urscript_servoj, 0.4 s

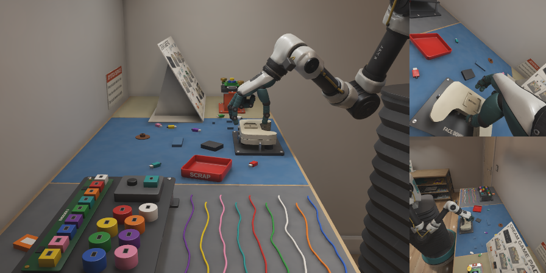R joints 0 26 130 7 -93 33, 404 -337 73, 0 0 -100, 93 -37 0, 66, tips 15 6 125, 24 87 126, 7 88 126, -10 40 66, -21 39 59. Torso joints 337. Base. Camera 885 629 372, -32 -90 -31, -94 33 0
servoj([-0.0082, 0.4463, 2.2657, 0.1268, -1.6200, 0.5843])
rq_move(79)
set_thumb([0.015, 0.006, 0.125])
set_index([0.024, 0.087, 0.126])
set_middle([0.007, 0.088, 0.126])
set_ring([-0.010, 0.040, 0.066])
set_little([-0.021, 0.039, 0.059])
set_torso([0.337])
set_base([0.000, 0.000, 0.0000])

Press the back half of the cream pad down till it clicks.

servoj([0.0086, 0.4916, 2.2958, 0.1673, -1.6574, 0.6157])
set_middle([0.007, 0.087, 0.126])
set_base([0.000, 0.000, -0.0002])
